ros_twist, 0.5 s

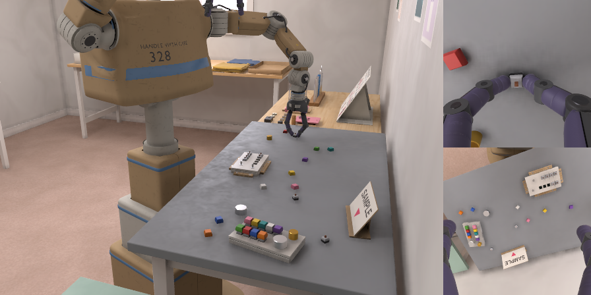R 283 28 1355, 0 0 -100, 0 100 0, 126, tips 0 -74 146, 0 74 147. L 249 532 857, 0 0 -100, 100 0 0, 12, tips 0 14 146, 0 -15 147. Base. Camera 1047 -896 1378, -61 72 -34, 77 64 -1

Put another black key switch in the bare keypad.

right_twist: {linear: {x: 0.000, y: 0.000, z: 0.000}, angular: {x: 0.00, y: 0.00, z: 0.00}}
right_gripper: {position: 0.126}
right_thumb: {thumb_x: 0.000, thumb_y: 0.000, thumb_z: 0.000}
right_index: {index_x: 0.000, index_y: 0.000, index_z: 0.000}
left_twist: {linear: {x: -0.001, y: -0.003, z: 0.026}, angular: {x: 0.00, y: 0.00, z: 0.02}}
left_gripper: {position: 0.000}
left_thumb: {thumb_x: 0.000, thumb_y: -0.006, thumb_z: -0.001}
left_index: {index_x: 0.000, index_y: 0.007, index_z: -0.002}
cmd_vel: {linear: {x: 0.000, y: 0.000}, angular: {z: 0.000}}
